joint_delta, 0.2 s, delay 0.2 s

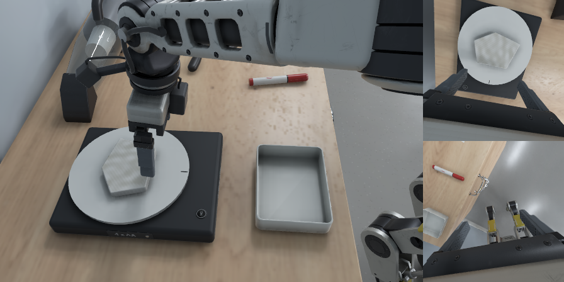R joints 114 9 -89 99 -66 91 -90, 339 38 251, 0 0 -100, 0 -100 0, 110. L joints -40 115 15 73 113 -65 36, 435 571 122, 9 9 -99, 69 -73 0, 110. Torso joints 373. Camera 72 742 554, 52 -41 -75, -64 -77 -3

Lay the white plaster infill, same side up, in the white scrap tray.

L397519537425539543478500
